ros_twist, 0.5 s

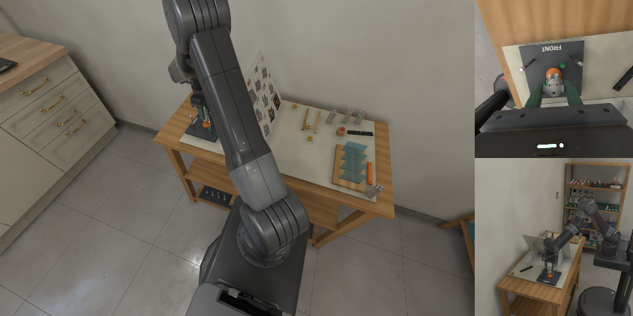R 481 405 102, 0 0 -100, 100 -2 0, 42. Base. Camera -101 28 728, 53 20 -82, 35 -94 0

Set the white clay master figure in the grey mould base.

twist: {linear: {x: -0.001, y: -0.002, z: -0.010}, angular: {x: 0.00, y: 0.00, z: 0.00}}
gripper: {position: 0.032}
cmd_vel: {linear: {x: 0.000, y: 0.000}, angular: {z: 0.000}}
